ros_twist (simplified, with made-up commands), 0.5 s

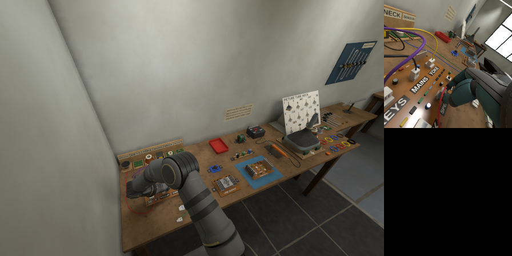R 499 88 799, 24 -6 -97, 0 -100 6, 2, tips 14 29 105, 13 50 106, 6 38 53. Base. Camera 21 125 1544, 74 -31 -59, -39 -92 0

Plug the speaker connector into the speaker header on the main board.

twist: {linear: {x: -0.015, y: -0.003, z: 0.020}, angular: {x: -0.01, y: -0.01, z: 0.02}}
gripper: {position: 0.021}
thumb: {thumb_x: -0.006, thumb_y: -0.072, thumb_z: 0.019}
index: {index_x: -0.008, index_y: 0.070, index_z: 0.022}
middle: {middle_x: 0.000, middle_y: -0.003, middle_z: 0.014}
cmd_vel: {linear: {x: 0.000, y: 0.000}, angular: {z: 0.000}}
